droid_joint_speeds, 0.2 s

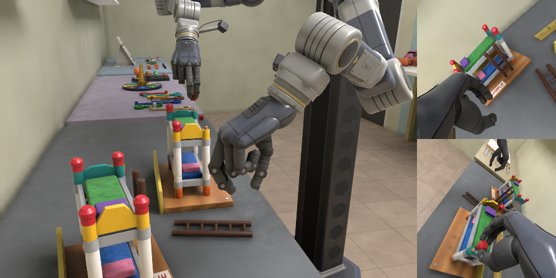R joints 36 84 -102 110 70 -45 16, 401 3 234, 0 0 -100, 42 91 0, 15, tips 15 32 124, 23 62 125, 6 62 125, -10 42 58, -22 41 53. L joints 65 46 -41 71 53 -78 -40, 523 461 184, 0 0 -100, -96 29 0, 25, tips 15 -27 124, 23 -67 126, 7 -67 125, -10 -40 66, -21 -39 59. Torso joints 633. Base. Camera 796 898 426, -42 -85 -32, -90 44 -1

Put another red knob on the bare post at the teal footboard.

[0.04, -0.07, -0.06, 0.01, -0.08, 0.05, -0.01, 0.99, 0.000, 0.000, 0.000, 0.000, 0.000, 0.000, 0.000, 0.000, 0.000, 0.000, 0.000, 0.000, 0.000, 0.000, 0.000, 0.00, 0.00, 0.00, 0.00, 0.00, 0.00, 0.00, 0.74, 0.000, 0.000, 0.000, 0.000, 0.000, 0.000, 0.000, 0.000, 0.000, 0.000, 0.000, 0.000, 0.000, 0.000, 0.000, 0.000, 0.000, 0.000, 0.00]
